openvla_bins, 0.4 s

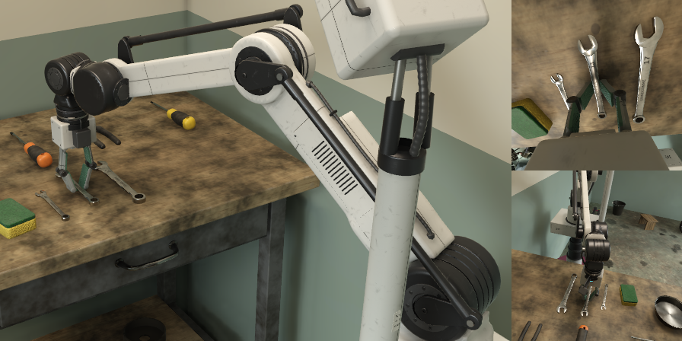R -377 30 1802, -4 89 45, 80 -24 54, 14. Camera 873, 4 -89 -45

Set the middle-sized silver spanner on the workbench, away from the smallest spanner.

135 105 120 128 128 128 0
